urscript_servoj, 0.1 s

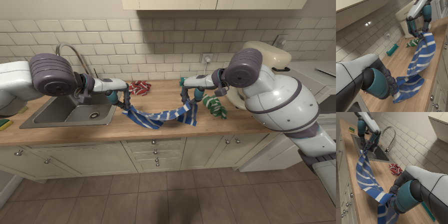R joints 64 49 -28 133 63 -82 19, 588 -137 1110, 11 10 -99, 75 64 15, 0, tips 22 49 152, 29 68 154, 6 65 153. L joints 120 69 -95 132 69 -48 33, 596 153 1109, 13 -10 -99, -76 63 -16, 0, tips 20 -50 153, 30 -60 154, 5 -63 154. Torso joints 485. Base. Head -5 45. Camera 194 -7 1451, 70 -6 -71, -9 -100 0
servoj([1.1151, 0.8638, -0.4924, 2.3230, 1.1068, -1.4236, 0.3401]) # right
rq_move(255) # right
set_thumb([0.022, 0.049, 0.152]) # right
set_index([0.029, 0.068, 0.154]) # right
set_middle([0.006, 0.065, 0.153]) # right
servoj([2.0886, 1.1966, -1.6640, 2.3103, 1.2096, -0.8431, 0.5785]) # left
rq_move(255) # left
set_thumb([0.020, -0.050, 0.153]) # left
set_index([0.030, -0.060, 0.154]) # left
set_middle([0.005, -0.063, 0.154]) # left
set_torso([0.485])
set_base([0.000, 0.000, 0.0000])
set_head([-0.0860, 0.7854])

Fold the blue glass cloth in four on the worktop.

servoj([1.1394, 0.8680, -0.4574, 2.3499, 1.1143, -1.4293, 0.3855]) # right
set_thumb([0.023, 0.058, 0.149]) # right
set_index([0.029, 0.060, 0.151]) # right
servoj([2.1388, 1.2175, -1.6592, 2.3333, 1.2173, -0.8378, 0.6091]) # left
set_thumb([0.026, -0.086, 0.137]) # left
set_index([0.028, -0.037, 0.143]) # left
set_middle([0.007, -0.052, 0.148]) # left
set_base([0.000, 0.000, -0.0001])
